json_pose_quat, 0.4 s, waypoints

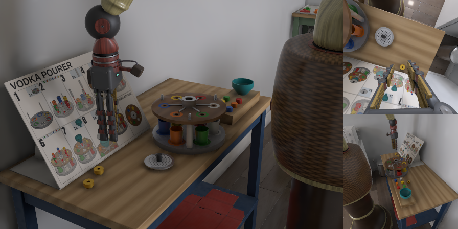R 564 304 956, -1 -1 -100, -19 98 -1, 40. Camera 37 1176 1448, 35 -84 -41, -93 -38 -1
{"arm": {"position": [0.564, 0.304, 0.956], "rotation": [0.006, 0.094, -0.996, 0.003], "gripper": 0.040}}

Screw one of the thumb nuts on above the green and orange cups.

{"arm": {"position": [0.596, 0.384, 0.892], "rotation": [0.004, 0.264, -0.965, 0.002]}}
